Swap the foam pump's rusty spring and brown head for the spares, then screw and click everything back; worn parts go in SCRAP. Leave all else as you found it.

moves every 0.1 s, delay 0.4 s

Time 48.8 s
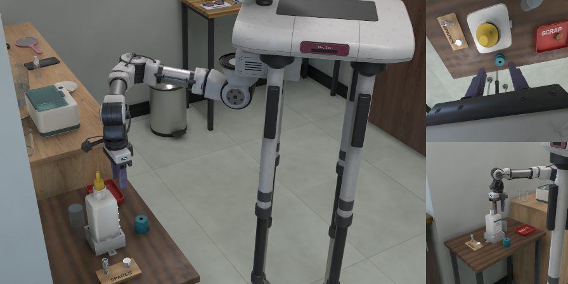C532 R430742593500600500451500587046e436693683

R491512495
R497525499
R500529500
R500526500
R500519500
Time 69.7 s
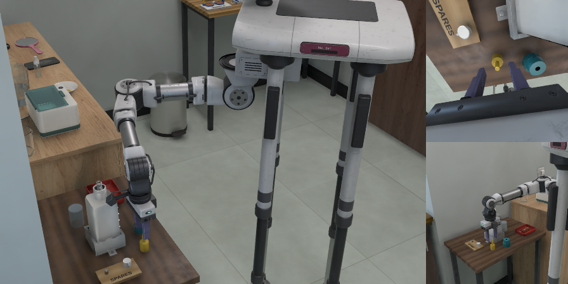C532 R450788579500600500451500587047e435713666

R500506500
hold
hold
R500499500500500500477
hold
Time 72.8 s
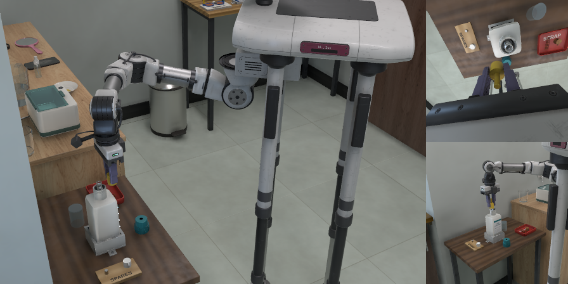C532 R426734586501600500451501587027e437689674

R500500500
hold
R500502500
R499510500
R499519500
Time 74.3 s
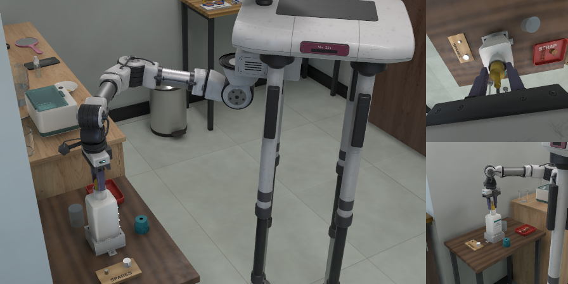C532 R420745587500600500451500587042e436694675

R500486500
R500473500
R500466500
R501471501500500500524
R506484503
R513502507
R522522513
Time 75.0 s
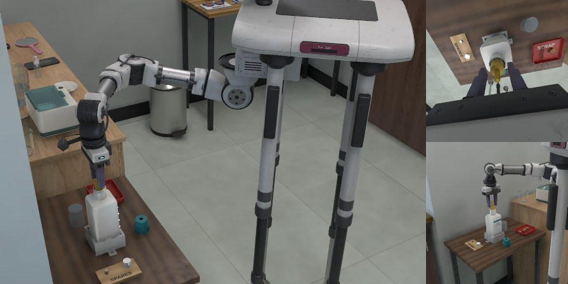C532 R420738587500600500451500587042e436690675

R530537518
R534547519500500499500
R533551519
R530555517e498530518
R527557515
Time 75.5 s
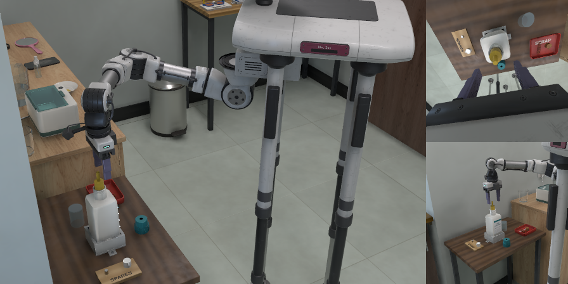C532 R426737591499600500451500587066e436691681

R522559513
R517558510
R511550506
R506537503
R502520501
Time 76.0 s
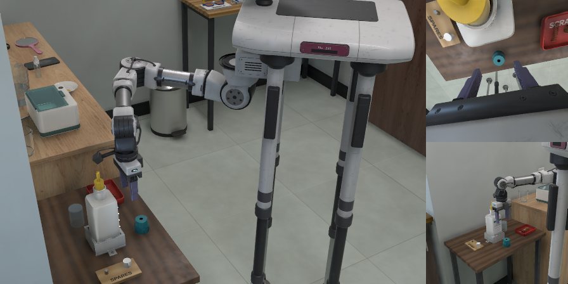C532 R443769600500600500451500587066e436705690

hold
hold
hold
hold
hold
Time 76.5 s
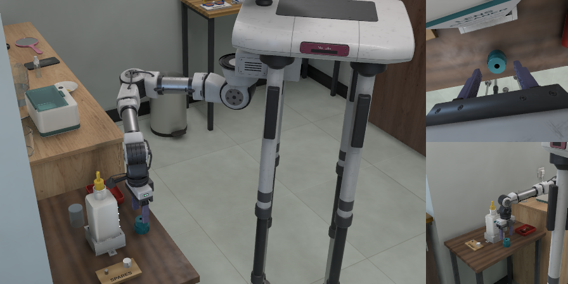C532 R446785602500600500451500587066e436713690

R499500500
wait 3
R501510500
R501521500
R501528500
R501528500
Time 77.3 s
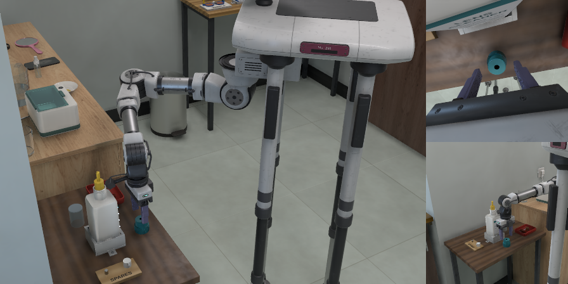C532 R445785602500600500451500587066e436713691

R500521500500499500500
R500512500
R500505500
hold
hold
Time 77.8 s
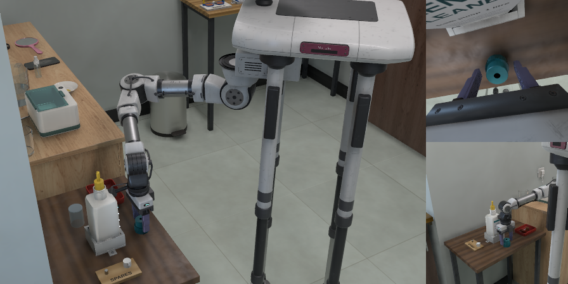C532 R446796602500600500451500587066e436719689

R500500500500500500472
hold
hold
hold
hold
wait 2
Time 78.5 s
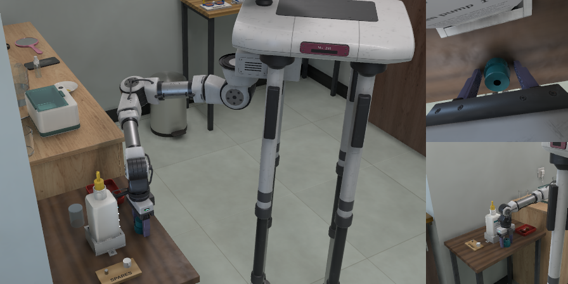C532 R446798602500600500451500587059e436720689

hold
R500496500
R500489500
R499471499500497500500e499486504
R498453499500494500500e499477505
R497441499500491500500e499471504
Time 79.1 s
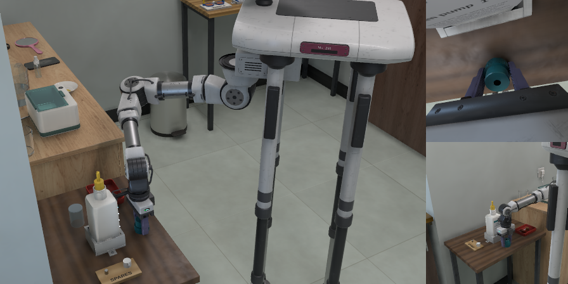C532 R446798602500600500451500587046e436719689

R495435497500489500500
R493434495501487500500
R490435494501486500500
R487435492500485499500
R482436490500485499500
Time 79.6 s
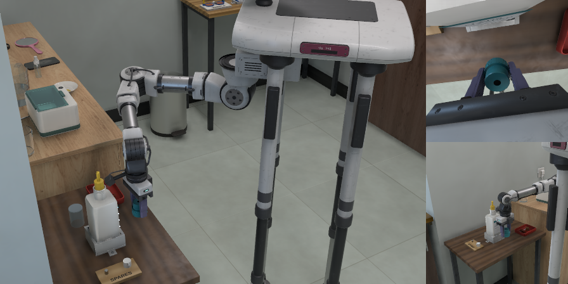C532 R445774601500600499441500580046e436707691

R477439487500486500500
R472443483500487501500
R464454479500488501500
R459468477500489500500
R465491481500492500500
